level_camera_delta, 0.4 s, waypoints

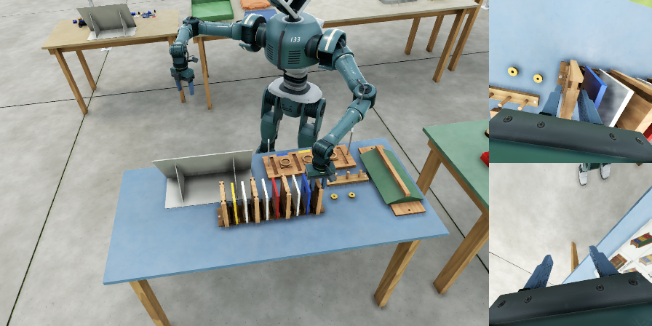R -343 892 1462, 0 100 0, 84 0 -55, 70. L 247 1058 936, 0 100 0, -99 0 -13, 34. Base. Camera 1203, -4 69 72, 100 5 0

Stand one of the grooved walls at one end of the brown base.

R500500500 L500512500500500500500 B500500500
